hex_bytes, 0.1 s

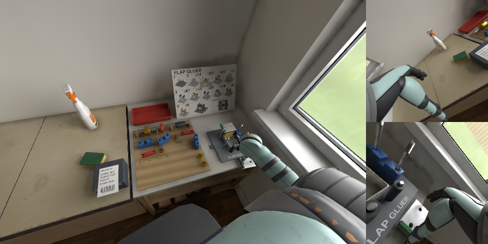R 369 633 307, -4 100 -1, 98 5 21, 81, tips 12 -11 103, 18 89 104, 3 90 105. L -485 354 -2, 0 100 0, 46 -1 -89, 81, tips 13 10 103, 18 -89 104, 3 -90 105. Base. Head -27 44. Camera 1384, 4 76 65, 100 -5 0

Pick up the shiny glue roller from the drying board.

80280080A800800800000800800800800800800800800800800800800800800800000800800800800800800800800800800800800800800
